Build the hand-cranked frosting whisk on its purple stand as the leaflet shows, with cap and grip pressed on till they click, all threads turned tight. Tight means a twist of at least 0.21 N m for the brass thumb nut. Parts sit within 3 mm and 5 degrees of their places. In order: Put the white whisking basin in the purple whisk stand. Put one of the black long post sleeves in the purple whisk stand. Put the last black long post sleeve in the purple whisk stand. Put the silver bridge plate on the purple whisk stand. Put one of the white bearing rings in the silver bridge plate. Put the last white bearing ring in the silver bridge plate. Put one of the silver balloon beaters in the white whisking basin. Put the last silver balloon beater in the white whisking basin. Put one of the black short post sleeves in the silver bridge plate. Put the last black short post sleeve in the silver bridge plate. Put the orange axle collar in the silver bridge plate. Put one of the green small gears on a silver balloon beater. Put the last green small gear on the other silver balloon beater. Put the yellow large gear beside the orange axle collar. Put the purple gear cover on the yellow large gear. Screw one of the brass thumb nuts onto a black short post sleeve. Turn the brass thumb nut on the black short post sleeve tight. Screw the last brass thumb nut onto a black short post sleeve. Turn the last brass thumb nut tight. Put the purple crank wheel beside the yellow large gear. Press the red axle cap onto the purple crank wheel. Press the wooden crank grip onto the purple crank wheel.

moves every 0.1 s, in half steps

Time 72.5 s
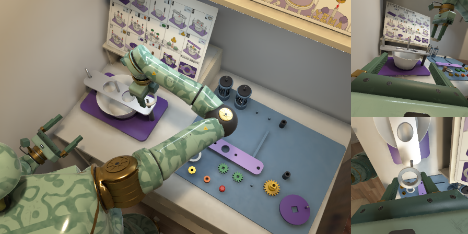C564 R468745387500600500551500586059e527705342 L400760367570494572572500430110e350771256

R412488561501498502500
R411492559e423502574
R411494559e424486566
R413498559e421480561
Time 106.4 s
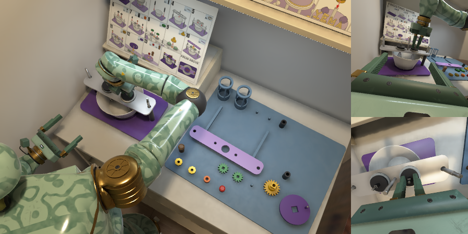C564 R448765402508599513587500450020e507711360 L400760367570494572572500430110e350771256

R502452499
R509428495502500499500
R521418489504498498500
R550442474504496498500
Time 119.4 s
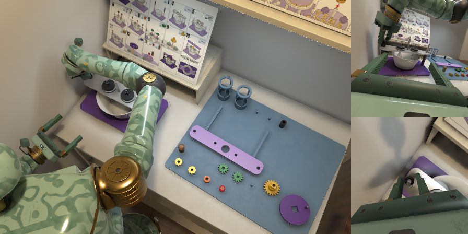C564 R407766426489593536594498534034e477709373 L400760367570494572572500430110e350771256

R502454499500502500500
R508436498500508500500
R515430494500514500500
R534444487501516502500
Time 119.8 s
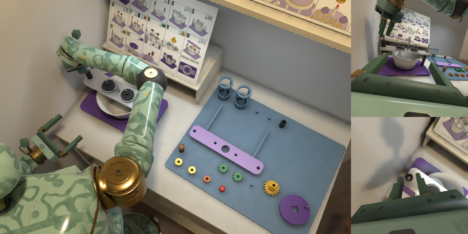C564 R409753426491592537596498528034e479702373 L400760367570494571572500430110e350771256

R557462479503516501500
R580476472502518499500
R594484465500520500506
R601486464500522500500
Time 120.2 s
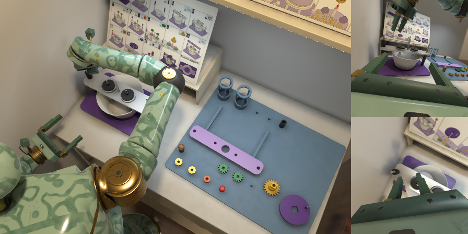C564 R425747420496592539599498515040e494698369 L400760367570494571572500430110e350771256

R602488463500522500500
R602492463500520500500
R603498465500518500500
R604510466500518500500
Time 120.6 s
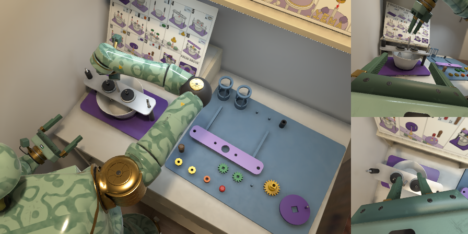C564 R447745412501591541600499500040e512697359 L400760367570494571572500430110e350771256

R605520468502520499500
R604524471502522499500
R602524470499522498500
R602526470499522498500
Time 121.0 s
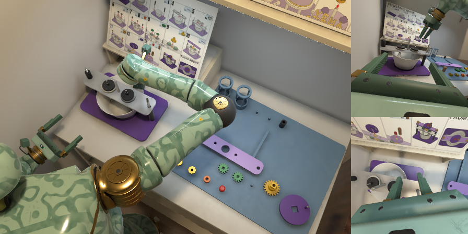C564 R470750405507591541599499484040e527697344 L400760367570494571572500430110e350771256

R602526472500522500500
R602526472502520499500
R603524473502520499500
R602524474502520499500
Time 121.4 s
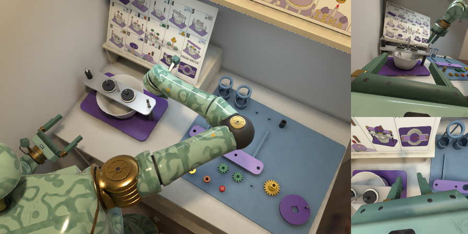C564 R493756399514591540595499468040e536694327 L400760367570494571572500430110e350771256

R602524474501520497500
R603524476501520497500
R603524476502522499500
R603524476502520499500e512490449
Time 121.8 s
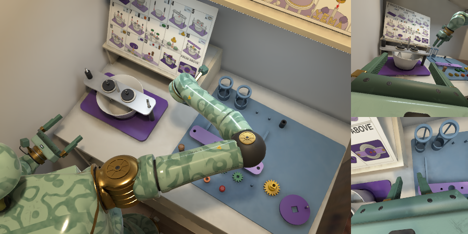C564 R516762394521590538589499454040e541690314 L400760367570494571572500430110e350771256

R603524478502520499500
R604524480502520499500
R604526480502520499500
R603524481502520499500
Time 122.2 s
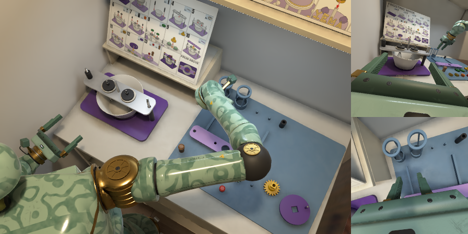C564 R539767389527590536581500441040e542688306 L400760367570494571572500430110e350770256

R604524480501520497500
R603524481501520497500e501504493
R604524482502520499500e501510497
R604526484502520499500e500512509
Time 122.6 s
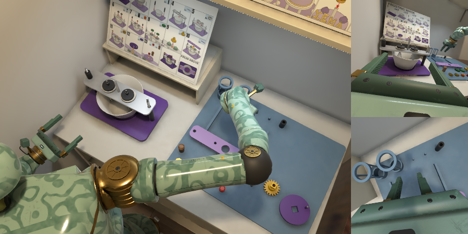C564 R562773385532589532571499429040e542689305 L400760367570494571572500430110e350771256

R604526487501520497500e498512519
R602528488501520497500
R600528489501520497500
R593526488501518497500
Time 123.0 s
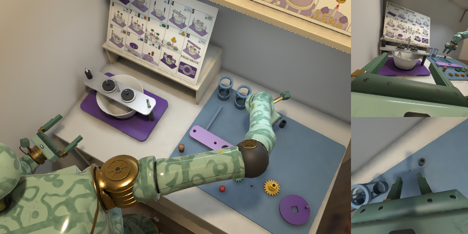C564 R585780382538589526559499419040e541692311 L400760367570494572572500430110e350770256

R582524489501516497500
R562516493502512499500
R539510498502508499500
R520504499
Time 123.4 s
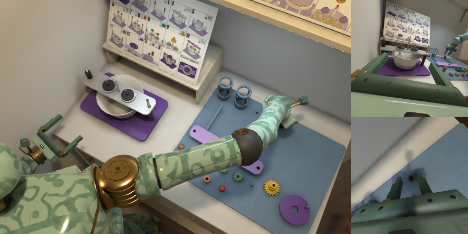C564 R599784380541588524551499414040e539696320 L400760367570495572572500430110e350770256

R504500500499502498500
hold
R498500501
hold
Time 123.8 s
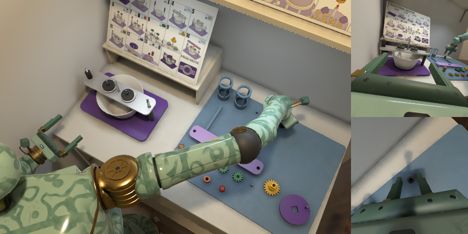C564 R600784380542588523550499414040e539696320 L400760367570494572572500430110e350770256

hold
R497514499
R497530499
R497536499503500501500
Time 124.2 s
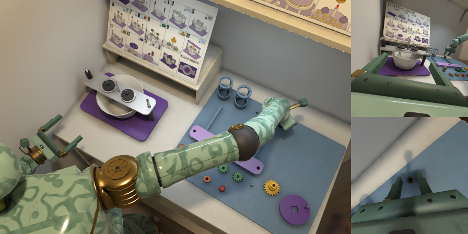C564 R600788380541588523550499414040e538697323 L400760367570494572572500430110e350770256

R497536499
R499530498
R499522498
hold
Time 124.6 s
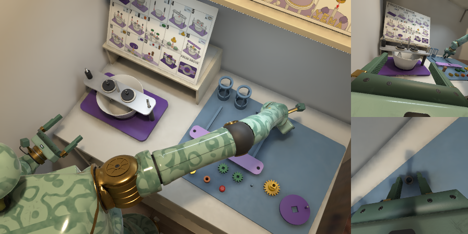C564 R599794380541588524550500414040e536701327 L400760367570494572572500430110e350770256

R500502500
hold
R500500500500500500460
hold
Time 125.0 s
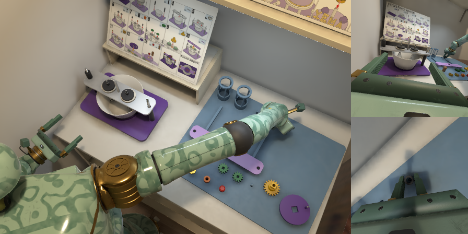C564 R600795380541588524550500414021e536701328 L400760367570494572572500430110e350770256

hold
hold
R500486500
R500466500
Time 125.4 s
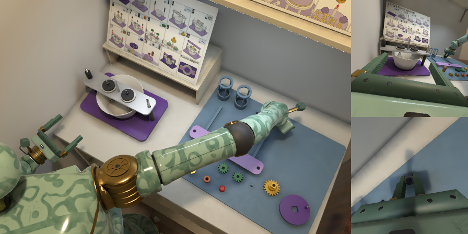C564 R600792380541588524550500414021e536701327 L400760367570494572572500430110e350770256

R481452498498500501500
R455448501
R435446505e519462441 Le500502500
R418450507
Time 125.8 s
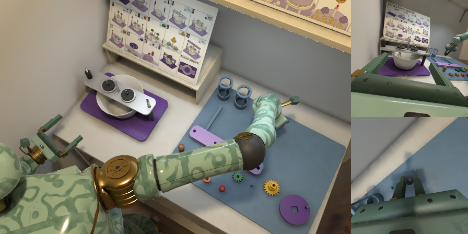C564 R589781381541588523550499414021e540693315 L400760367570494571572500430110e350770256

R407456508500500500500
R404460509
R403462508
R400462507
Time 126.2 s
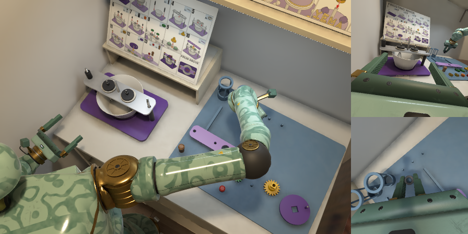C564 R568772383542588524550500414021e542687308 L400760367570494571572500430110e350771256

R400464507
R400468507
R398470508
R397470506
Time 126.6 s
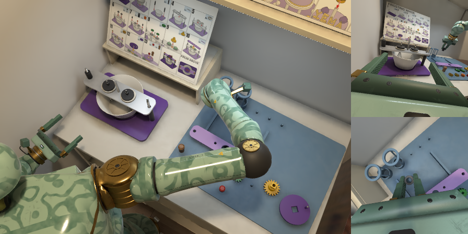C564 R546764385542588524550500413021e542685308 L400760367570494572572500430110e350770256

R397470506
R397472506
R395474507
R395476507
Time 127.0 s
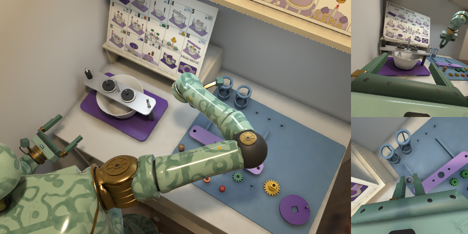C564 R524757386541588525550501413021e540688314 L400760367570494572572500430110e350770256

R395476507
R397478506
R402478506
R415480506
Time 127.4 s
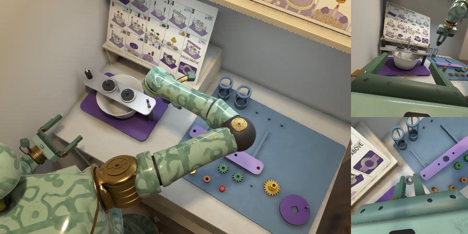C564 R502752388541588524550501413021e536694328 L400760367570494572572500430110e350771256

R426482505e470508563
R424482506e463492567
R409474507e448482581
R403476505e440486580
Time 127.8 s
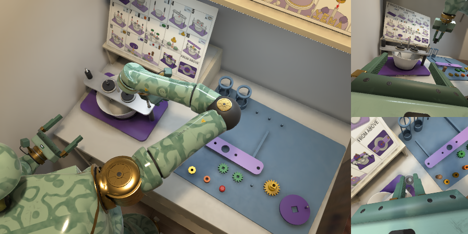C564 R484748389541588524550500413021e528694343 L400760367570494572572500430110e350771256

R409484507e438484572
R426496505e443480559
R452508502500500500500e461486538
R474512502e479494520
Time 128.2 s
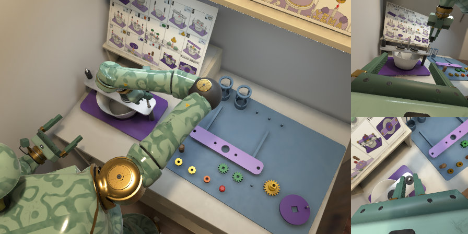C564 R470748390542588524550500413021e516691355 L400760367570494572572500430110e350770256

R491506500
hold
hold
R500500500
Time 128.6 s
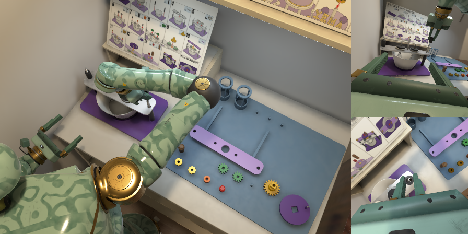C564 R470748390541588524550500413021e515690356 L400760367570494572572500430110e350770256

R500504500
R497508499
R497512499501498502500e498498501
R499516498e502494499
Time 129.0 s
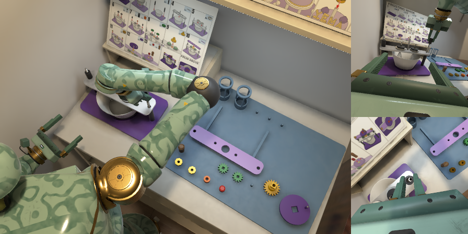C564 R469751391541588524551501414021e515691357 L400760367570494572572500430110e350770256

R499520498e496502502
R499524498e493502504
R500528500e497498504
R500530500e497506504
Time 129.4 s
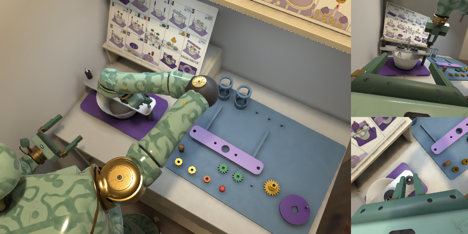C564 R469757390541588524551501414021e514690357 L400760367570494572572500430110e350770256

R499534498e499516503
R499538498e493522504
R499536498
R499526498
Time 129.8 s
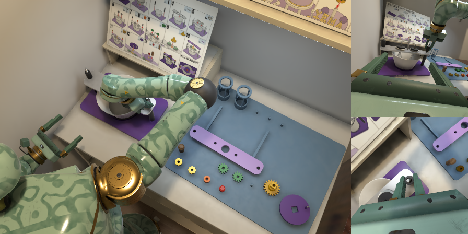C564 R469764390541588524551501414021e513694358 L400760367570494571572500430110e350770256

R499516498
hold
hold
R499502498500500500514
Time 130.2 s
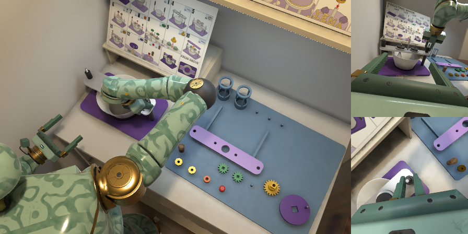C564 R469766390541588525551501414021e513695358 L400760367570494572572500430110e350770256

hold
R500500500
hold
R500496500
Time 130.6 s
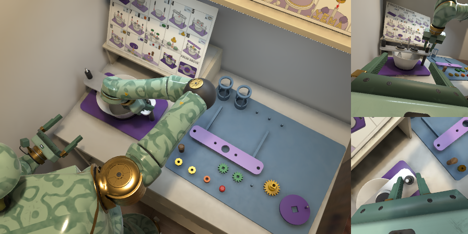C564 R469766390541588525551501414035e513696358 L400760367570494572572500430110e350770256

R500478500
R501454497499498503500
R503438496497492506500
R508432494495486507500
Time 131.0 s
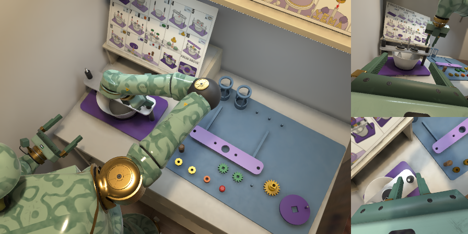C564 R469755390537590525554501416035e516692356 L400760367570494571572500430110e350770256

R527446482493484508500
R549468468493484508500
R566498453491484509500
R573522442492482511508
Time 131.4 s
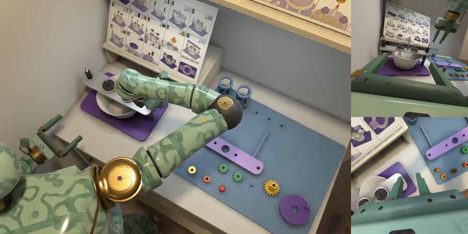C564 R481751382527593524565501424035e529691341 L400760367570494571572500430110e350770256

R573538437490480512500
R571546436489480510500
R566550432488480508500e538518372
R564552428488480508500e526518372
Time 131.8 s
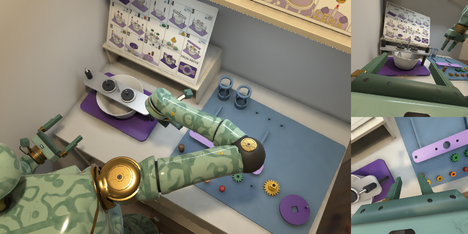C564 R496762367516597520576500435043e541695314 L400760367570494571572500430110e350770256

R561550426489480510500e513512374
R559550422488480508500e503502384
R553552421488480506500e496496396
R551554420488480506500e489492409
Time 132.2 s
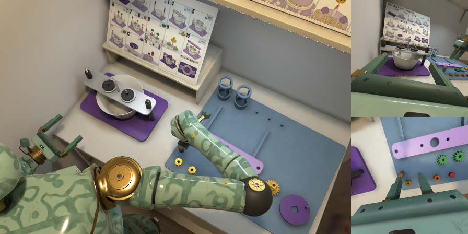C564 R509773350508599513585500448043e542696288 L400760367570494571572500430110e350770256

R548554419488480506500e486486421
R545554418488480506500e485484436
R539552419488482506500e486484451
R534548426489484506500e488486464
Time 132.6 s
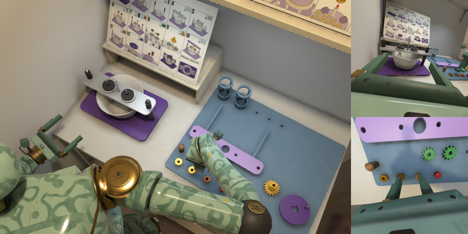C564 R518786332501600504592500461043e539693273 L400760367570494571572500430110e350770256

R526536446490488503500e493494477
R516522465494492501500e496494488
R509510482496496502500e498496496
hold
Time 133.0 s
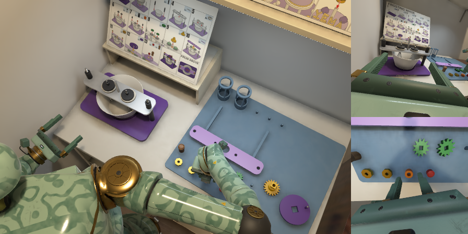C564 R522790325500600500594500466043e538692270 L400760367570494571572500430110e350771256

hold
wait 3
R498500501
hold
R498498501
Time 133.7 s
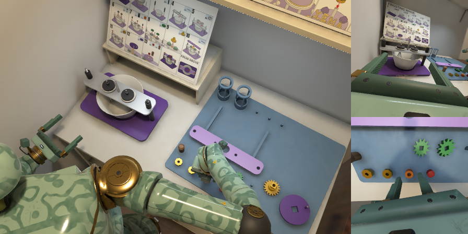C564 R521790326500600500594500466043e538692270 L400760367570494572572500430110e350771256

hold
hold
R500518500501500497500
R500536500
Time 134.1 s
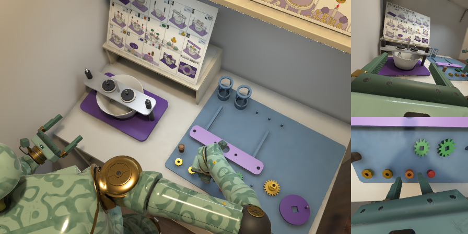C564 R521791326500600500594500466043e538693271 L400760367570494572572500430110e350771256

R500538500
R500528500
R499514498
R499504498
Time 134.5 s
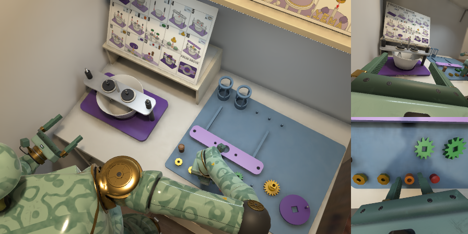C564 R521798326501600500594499466043e539696274 L400760367570494572572500430110e350771256

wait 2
R500500500500500500460
R500500500500500500460
R500498500500500500460
hold
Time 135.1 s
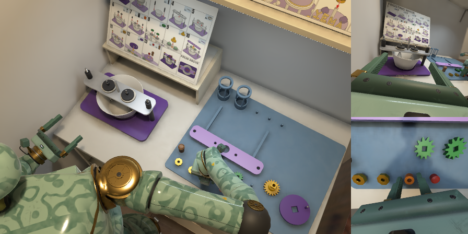C564 R521798326501600500594499466024e539696274 L400760367570494572572500430110e350771256

R500500500500500500462
hold
R498496501
R496478502500494500500
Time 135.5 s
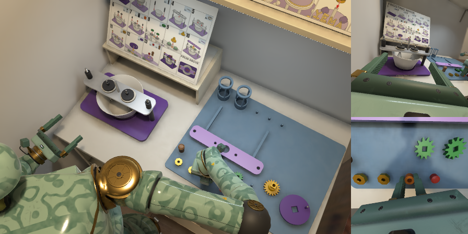C564 R521797326501600500594499467023e539696274 L400760367570494572572500430110e350771256

R493456508500490500500
R480444531500482500500e504480512
R465442554500476500500
R454444569500472500500
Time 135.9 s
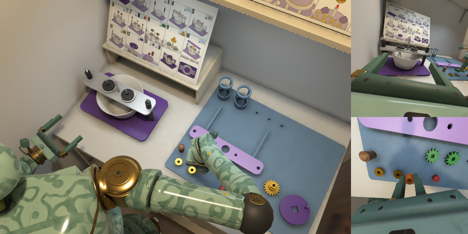C564 R516785334501600501598499481023e540692277 L400760367570494572572500430110e350771256

R448448574500472500500
R445448576498472501500
R445448576498472501500e508512581
R443448572500474500500
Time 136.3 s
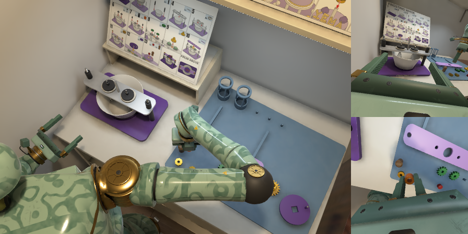C564 R504773351501600500600499502023e543692294 L400760367570494572572500430110e350771256

R442446571501474502500
R441448569501472502500
R438448568500472500500
R436446567500472500500
